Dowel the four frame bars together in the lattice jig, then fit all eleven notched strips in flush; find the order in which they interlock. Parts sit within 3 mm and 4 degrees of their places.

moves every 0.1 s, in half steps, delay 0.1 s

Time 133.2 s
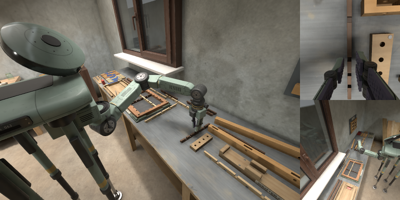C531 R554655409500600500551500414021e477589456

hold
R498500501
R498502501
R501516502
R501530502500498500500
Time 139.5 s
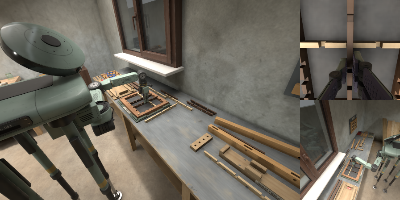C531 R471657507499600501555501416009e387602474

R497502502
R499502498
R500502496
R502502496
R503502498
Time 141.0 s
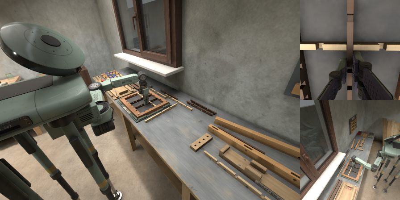C531 R471660507499600501555502416009e387603474

hold
R500510500500500500510
R500504500500500500509
R500500500
hold
hold
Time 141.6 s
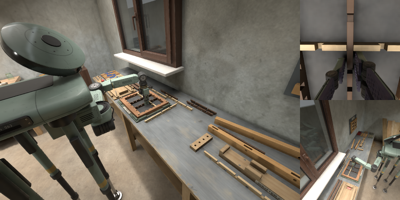C531 R471660507499600501555502416018e387603474

hold
hold
hold
R500474500
R504444500500502500503
R522422498500514500500
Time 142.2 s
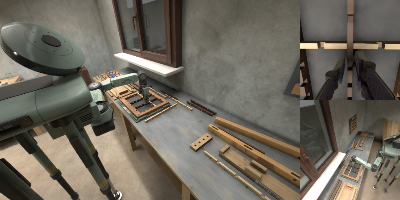C531 R471654507499600501554502416018e388600474

R547420496500530500500
R573448496500548500500
R592480492498562501500
R588500485498568501500
R576502478500568500500
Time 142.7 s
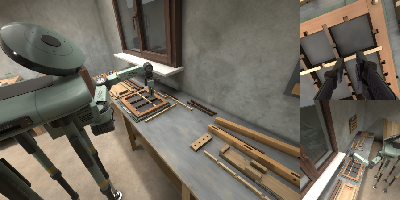C531 R490643505499600500511500401021e405596478

R574502479501568497500
R578502482499568498500
R575502477500568500500
R570500473500570500500
R575500477500568500500
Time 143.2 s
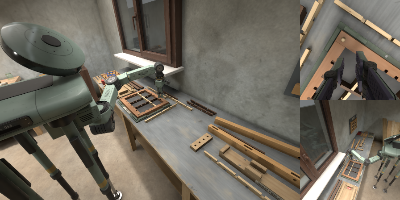C531 R510643498500600500449500414021e424598480

R585500489500564500500
R601502510500552500500
R607504532499538498500
R597524541501522497500
R578546538502514499500
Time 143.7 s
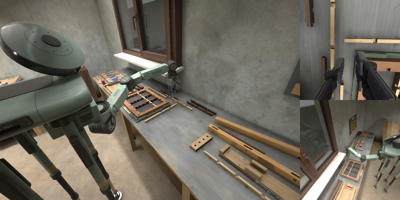C531 R536645502499600499418499443021e452600474

R546554525
R516550511
R500528504
hold
R500500500502500499500
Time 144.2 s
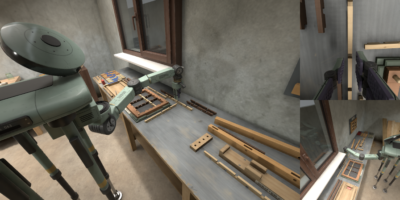C531 R542655505499600500416499445021e459604472

hold
R498500501
R498504501
R498516501
R498530501
